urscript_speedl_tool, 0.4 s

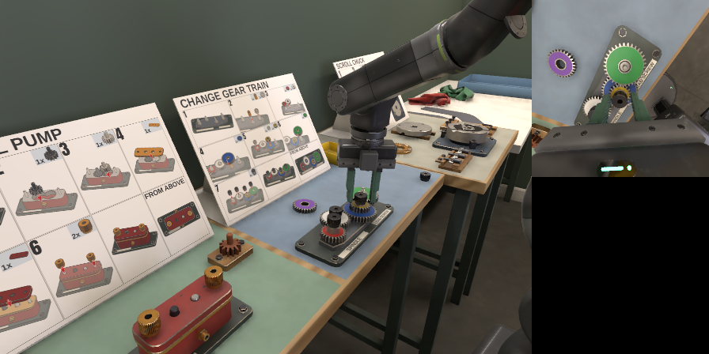R 200 370 701, 0 100 0, 100 0 -9, 36. Camera 442, 0 42 91, 100 1 0

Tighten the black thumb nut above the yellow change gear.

speedl(in_tool([0.001, -0.001, 0.000, 0.00, 0.01, -1.16]), a=5)
rq_move(254)
